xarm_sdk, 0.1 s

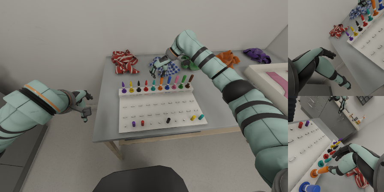R 588 -152 144, 1 -1 -100, 4 100 -1, 27, tips 12 20 104, 20 59 105, 5 59 105. L 397 170 178, 0 0 -100, -100 0 0, 81, tips 13 10 103, 18 -89 104, 3 -90 105. Base. Camera 148 -10 541, 61 -9 -78, -13 -99 2
right.set_servo_cartesian([588.0, -151.6, 144.1, -179.4, 0.3, 177.8])
right.set_gripper_position(280)
right.move_thumb(12.2, 20.3, 104.0)
right.move_index(20.2, 59.4, 105.4)
right.move_middle(4.8, 59.4, 105.0)
left.set_servo_cartesian([397.0, 170.2, 178.0, 179.9, 0.0, -89.9])
left.set_gripper_position(850)
left.move_thumb(12.7, 10.3, 103.3)
left.move_index(17.8, -89.1, 104.2)
left.move_middle(3.4, -89.6, 105.2)
base.move(0.0, 0.0, 0.0)

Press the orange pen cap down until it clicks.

right.set_servo_cartesian([589.6, -152.1, 132.0, -179.6, 0.1, 177.8])
right.set_gripper_position(300)
right.move_thumb(12.4, 18.1, 104.6)
right.move_index(20.2, 59.5, 105.3)
right.move_middle(4.8, 59.5, 105.0)
left.set_servo_cartesian([398.9, 169.9, 177.3, 179.8, 0.0, -89.9])
base.move(0.2, 0.0, 0.0)
